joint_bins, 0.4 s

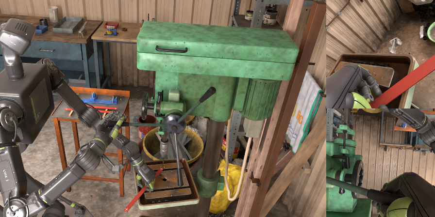R joints 23 38 -7 115 -62 52 -14, 473 -124 1197, 53 59 60, -24 79 -57, 0, tips 16 57 119, 24 58 126, 5 38 119, -12 49 120, -27 50 109. L joints 36 0 -47 53 23 -44 6, 554 -25 695, -1 -1 -100, -85 52 1, 8, tips 18 -29 107, 18 -61 107, 6 -43 74, -10 -40 66, -21 -39 60. Torso joints 446. Base. Camera 634 -1088 1864, -1 84 -54, 100 4 4

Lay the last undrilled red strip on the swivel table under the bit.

128 128 128 128 128 128 128 0 128 128 128 128 128 127 128 128 128 128 128 128 128 128 128 128 128 128 128 128 128 128 0 128 124 127 128 127 127 128 128 126 128 128 126 128 128 126 128 128 128 128
